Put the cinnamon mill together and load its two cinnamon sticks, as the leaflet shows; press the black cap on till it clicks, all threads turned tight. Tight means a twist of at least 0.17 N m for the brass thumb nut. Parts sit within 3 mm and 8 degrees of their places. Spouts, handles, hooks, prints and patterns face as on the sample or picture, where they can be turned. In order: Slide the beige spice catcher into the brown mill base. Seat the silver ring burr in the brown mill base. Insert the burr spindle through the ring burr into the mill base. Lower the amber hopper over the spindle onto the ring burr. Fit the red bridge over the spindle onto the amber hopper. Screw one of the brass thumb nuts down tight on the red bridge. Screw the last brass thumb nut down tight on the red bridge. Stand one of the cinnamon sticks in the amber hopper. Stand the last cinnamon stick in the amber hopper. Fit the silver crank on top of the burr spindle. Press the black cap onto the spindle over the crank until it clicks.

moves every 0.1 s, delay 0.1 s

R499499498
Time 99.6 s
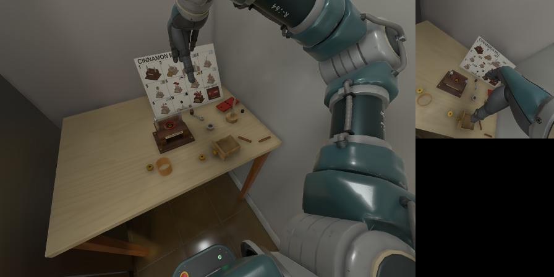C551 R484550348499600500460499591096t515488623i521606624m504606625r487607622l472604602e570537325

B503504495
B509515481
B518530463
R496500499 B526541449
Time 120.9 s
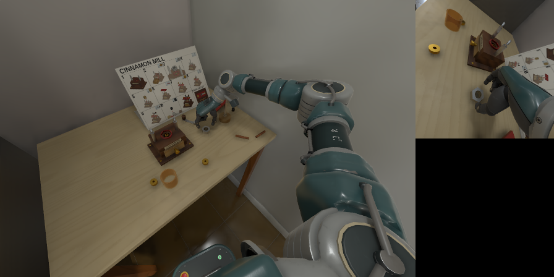C551 R497633378499600500404499472033t515514624i515580625m506543575r490540566l479539559e570565327

R500514499t500503500i500495500
R500510498t500503500i500495500
R500504498t500504500i500495500
Rt500504500i500495500
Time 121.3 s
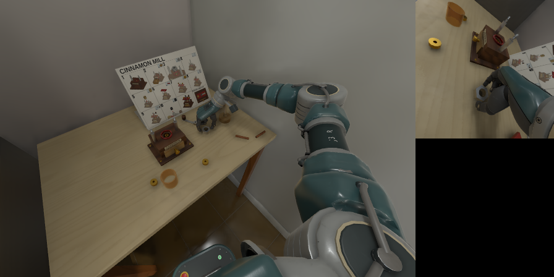C551 R497638378499600500404499472027t515517624i515574625m506543575r490540566l479539559e569567328

R499499499t500504500i500495500
Rt500504500i500494500
Rt500499500i500499500
Rt500504499i500495499m500500499r500500499
Rt501509498i501491497m500500497r500500497l500500498
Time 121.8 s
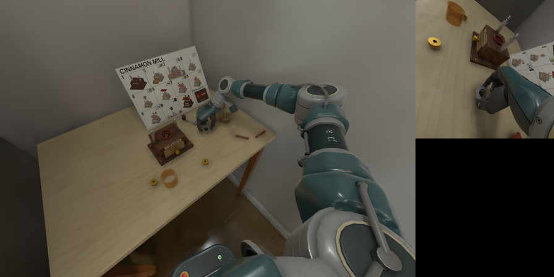C551 R497638378499600500404499472022t515520624i515570626m506543575r490540566l479539559e569567328

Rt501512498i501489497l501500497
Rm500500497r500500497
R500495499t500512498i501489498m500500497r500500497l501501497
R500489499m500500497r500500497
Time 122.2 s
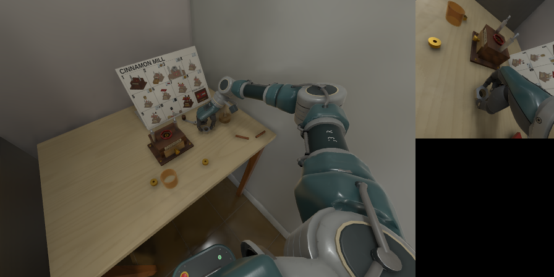C551 R497638378499600500404499472020t515521624i515569625m506544570r490540562l479539556e569567328

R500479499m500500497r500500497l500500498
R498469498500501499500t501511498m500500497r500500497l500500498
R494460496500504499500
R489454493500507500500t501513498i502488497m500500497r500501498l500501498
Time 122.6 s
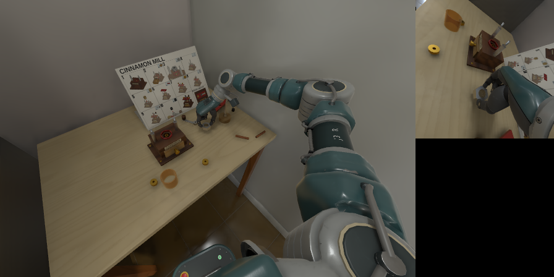C551 R497629378499600501404500474012t515527623i516563624m506544567r490540559l479540553e570564327

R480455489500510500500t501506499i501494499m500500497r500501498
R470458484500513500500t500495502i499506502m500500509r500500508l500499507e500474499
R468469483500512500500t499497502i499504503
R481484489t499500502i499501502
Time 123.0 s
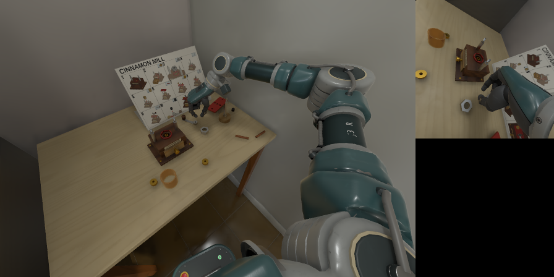C551 R487611373499600501401500488006t516531623i516561624m507543570r491540563l479539556e573555326

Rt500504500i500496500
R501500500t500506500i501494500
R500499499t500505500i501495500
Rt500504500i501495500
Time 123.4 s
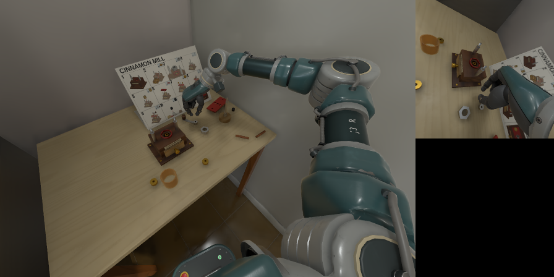C551 R485609372499600500400499492000t515535624i516557626m506543574r490540566l479539560e572552326

Rt500504500i501495500
R500500498t499498500i499502500
R502505500500498500500t500491500i498511499
R506512502500497500500t500485500i498517499
